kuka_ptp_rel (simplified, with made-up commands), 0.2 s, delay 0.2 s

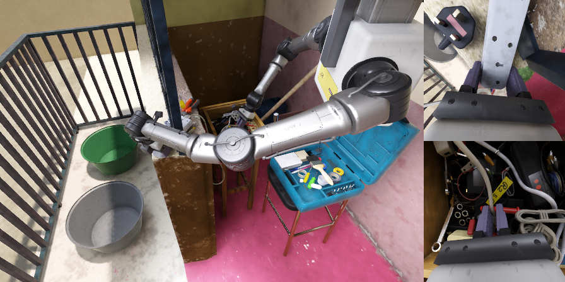R joints 25 62 -79 96 -152 20 30, 374 -350 807, 41 28 -87, 57 -82 1, 11. L joints 69 18 -62 45 81 -89 94, 676 165 1072, -11 -33 -94, -95 32 0, 49. Torso joints 512. Base. Camera 382 766 1686, 11 -73 -67, -99 -12 -4

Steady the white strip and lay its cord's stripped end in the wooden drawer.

R: GRIP(26.3)
L: GRIP(39.7)
